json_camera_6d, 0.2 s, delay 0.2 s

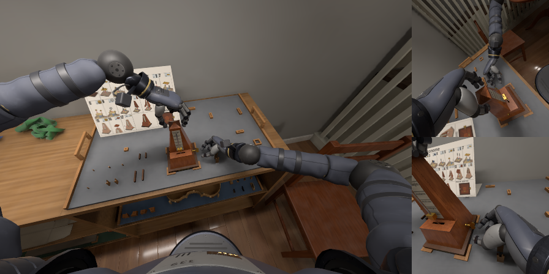R -11 66 643, -72 48 50, -12 -79 60, 8, tips 15 30 125, 15 63 126, 6 43 74, -10 40 66, -22 39 59. L -109 -48 497, 0 64 77, -98 17 -14, 48, tips 15 -15 125, 24 -78 126, 6 -78 125, -10 -40 66, -22 -39 60. Base. Head 0 50. Camera 1410, 0 -64 -77
{"right": {"position": [-0.011, 0.066, 0.643], "rotation": [-0.686, -0.371, -0.626, -0.117, -0.793, 0.598], "gripper": 0.008, "thumb": [0.015, 0.030, 0.125], "index": [0.015, 0.063, 0.126], "middle": [0.006, 0.043, 0.074], "ring": [-0.010, 0.040, 0.066], "little": [-0.022, 0.039, 0.059]}, "left": {"position": [-0.109, -0.048, 0.497], "rotation": [0.220, 0.748, -0.626, -0.975, 0.167, -0.143], "gripper": 0.048, "thumb": [0.015, -0.015, 0.125], "index": [0.024, -0.078, 0.126], "middle": [0.006, -0.078, 0.125], "ring": [-0.010, -0.040, 0.066], "little": [-0.022, -0.039, 0.060]}, "base": [0.000, 0.000, 0.000], "head": [0.002, 0.873]}

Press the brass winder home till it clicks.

{"right": {"position": [-0.026, 0.068, 0.641], "rotation": [-0.686, -0.371, -0.626, -0.117, -0.793, 0.598], "gripper": 0.008, "thumb": [0.016, 0.029, 0.125], "index": [0.015, 0.064, 0.126], "middle": [0.006, 0.043, 0.073], "ring": [-0.010, 0.040, 0.066], "little": [-0.021, 0.039, 0.059]}, "left": {"position": [-0.110, -0.048, 0.497], "rotation": [0.220, 0.748, -0.626, -0.975, 0.167, -0.143], "gripper": 0.049, "thumb": [0.015, -0.014, 0.125], "index": [0.024, -0.079, 0.126], "middle": [0.006, -0.078, 0.125], "ring": [-0.010, -0.040, 0.066], "little": [-0.021, -0.039, 0.060]}, "base": [0.000, 0.000, 0.000], "head": [0.004, 0.872]}
